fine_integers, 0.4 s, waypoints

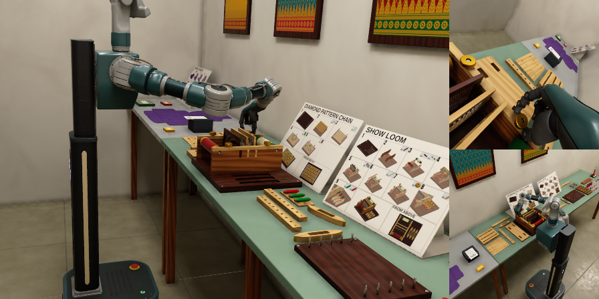R 572 -108 941, 0 0 -100, -26 97 0, 5, tips -2 32 124, 31 60 125, 6 45 69, -10 42 62, -22 40 57. Base. Camera -187 -1879 1348, 34 91 -25, 94 -33 5
57233,-10803,94094,-4067,31142,-20,536,-162,3230,12369,3078,6021,12475,637,4511,6924,-962,4174,6197,-2165,4028,5672,0,0,0

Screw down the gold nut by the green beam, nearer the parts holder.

57216,-10802,94105,-4068,31141,-18,0,989,4132,12364,2452,5104,12257,637,4506,6841,-964,4172,6197,-2143,4030,5686,1,6,2
